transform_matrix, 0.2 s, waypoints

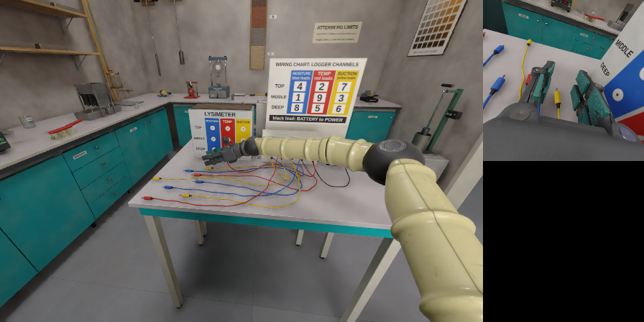R 909 247 916, 10 93 -35, 99 -11 0, 42. Base. Camera 141 9 1318, 88 9 -47, 10 -99 0
matrix: 0.039 0.994 0.099 0.909 0.345 -0.106 0.933 0.247 0.938 -0.002 -0.347 0.916; gripper: 0.042
base: 0.000 0.000 0.000

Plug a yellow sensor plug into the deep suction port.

matrix: 0.045 0.992 0.115 0.909 0.344 -0.124 0.931 0.244 0.938 -0.003 -0.347 0.901; gripper: 0.028
